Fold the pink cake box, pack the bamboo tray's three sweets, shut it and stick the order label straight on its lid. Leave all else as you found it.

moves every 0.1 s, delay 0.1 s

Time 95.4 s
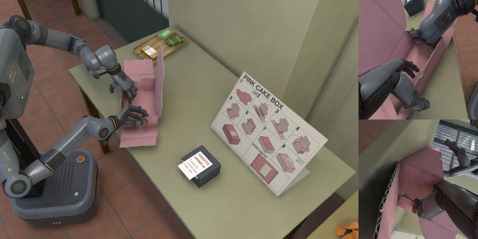C550 R459763464593535510490500599000t518536623i524550625m506551624r487548621e350753381 L429759501473595514410470532076t517497624i528400623m506407625r484410621e366738566

L497482511493513491500
L499484516493514492500
L502488524494515493500
L506493535495516495500
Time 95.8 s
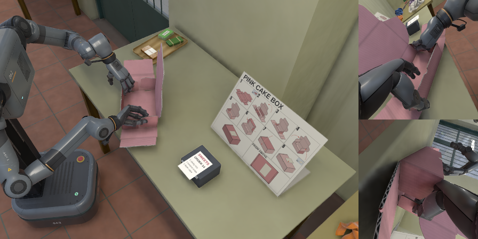C550 R459763464593535510490500599000t518536623i524550625m506551624r487548621e350753381 L428751506489599507416487553070t517497624i527410624m506410625r484410621e357737575

L510497546496516497500
L512498551496517498500
L513499552496517498500
L513500552496517498500
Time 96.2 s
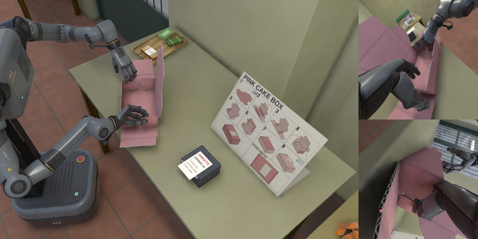C550 R459763464593535510490500599000t518536623i524550625m506551624r487548621e350753381 L431748525497600502432496573070t517497624i527410624m506410625r484410621e347733584

L512500551497516498500
L510502551496514498500
L508504552496512498500
Rt505521492m500495497 L507505553496510498500
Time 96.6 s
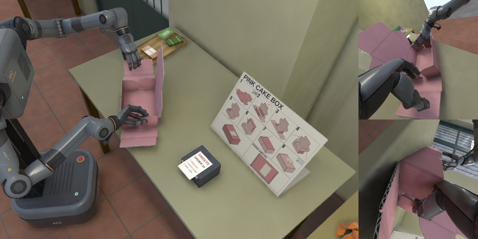C550 R459763464593535510490500599000t518536623i524550625m506551624r487548621e350753381 L436748544500600497449502586070t517497624i527410624m506410625r484410621e345729588

L507505553495509499500
L506508549495509499500
L506513545495508498500
L504527532493505497500
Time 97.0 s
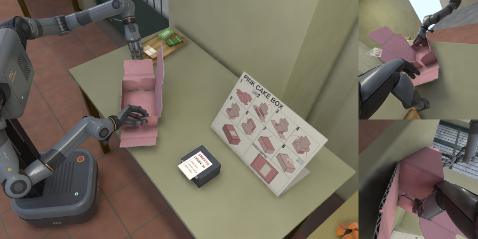C550 R459763464593535510490500599000t517536623i524550625m506551624r487548621e350753381 L438750570502599488465512593070t517497624i527410624m506410625r484410621e348726589

L501542515490502496500
L499537500491500497500
L501517489
L502504489499500500500
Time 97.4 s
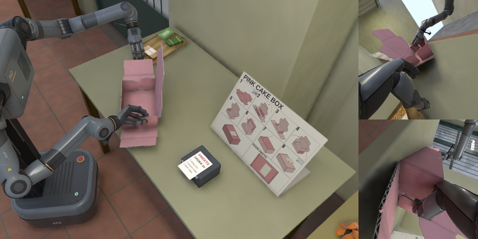C550 R459763465593535510490500599000t517536623i524550625m506551624r487548621e350753381 L439764578506596474470527592070t517497624i527410624m506410625r484410621e349730585

R501509498500501498500 L501501494
hold
hold
hold
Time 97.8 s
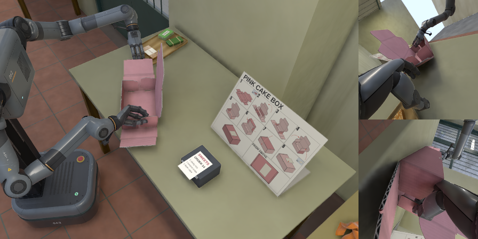C550 R459763464593535509490499600000t517536623i524550625m506551624r487548621e350754381 L439765575506596473470528591070t517497624i527410624m506410625r484410621e349731585

hold
L501500499
L500499499
hold
hold
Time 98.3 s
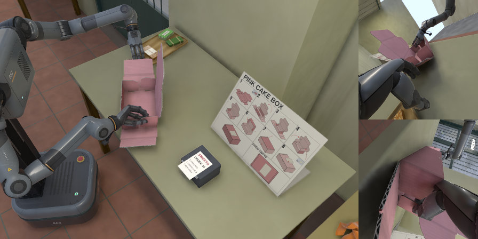C550 R459763464593535509490500600000t517536623i524550625m506551624r487548621e350754381 L439765575506596473470527591070t517497624i527410624m506410625r484410621e349731585

hold
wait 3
L503492492494500497500
L505484484488501494500
L505483480486501494500
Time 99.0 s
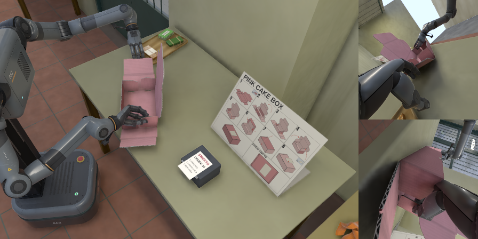C550 R459763464593535509490500600000t517536623i524550625m506551624r487548621e350753381 L439762572509594467471534590070t517497624i527410624m506410625r484410621e348731585

L505486477486500495500
L506489473486501496500
L508492470485503496500
L511496467485505496500
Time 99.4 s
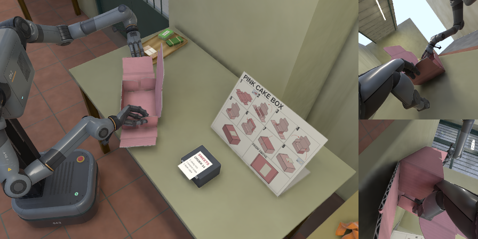C550 R459763464593535509490500600000t517536623i524550625m506551624r487548621e350753381 L442755561515584448476554581070t517497624i527410624m506410625r484410621e348736581

L513500465486507497500
L514500464487508497500
L513500464488507498500
L511500466491506499500
